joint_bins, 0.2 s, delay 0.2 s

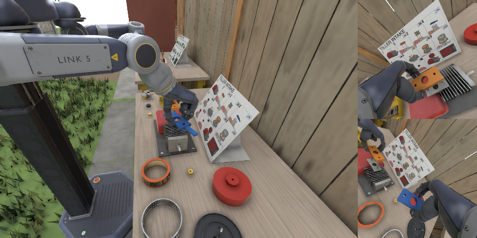R joints 81 100 -92 108 98 -48 2, 465 -292 331, 0 0 -100, 91 42 0, 35, tips 15 21 124, 24 71 125, 7 71 125, -10 43 56, -22 42 51. L joints 23 88 -106 101 46 -70 93, 502 33 225, 0 -4 -100, -100 -1 0, 39, tips 15 -20 124, 24 -74 125, 6 -74 125, -10 -43 56, -22 -42 51. Torso joints 633. Base. Camera 380 -688 606, 18 81 -56, 98 -20 1

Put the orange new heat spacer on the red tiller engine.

128 128 128 128 128 128 128 53 128 128 128 128 128 128 128 128 128 128 128 128 128 128 128 128 122 124 126 121 130 130 64 128 128 128 128 128 128 128 128 128 128 128 128 128 128 128 128 128 128 128
